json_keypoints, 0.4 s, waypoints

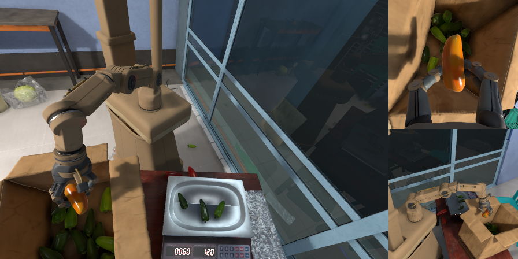R 308 -426 333, 17 -30 -94, -10 -95 28, 31, tips 0 -23 122, 10 22 123, -10 22 123. Camera 606 -394 825, -38 56 -73, 73 67 14
{"arm": {"points": [287.9, -390.4, 445.3, 310.9, -402.1, 325.3, 305.6, -450.4, 339.8], "thumb": [0.0, -22.8, 121.9], "index": [9.7, 22.1, 123.0], "middle": [-9.7, 22.5, 122.8]}}

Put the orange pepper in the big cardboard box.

{"arm": {"points": [287.0, -395.1, 343.4, 297.9, -396.5, 222.5, 296.6, -432.2, 228.2], "thumb": [0.0, -14.2, 119.2], "index": [9.7, 14.7, 121.2], "middle": [-9.7, 15.1, 121.1]}}
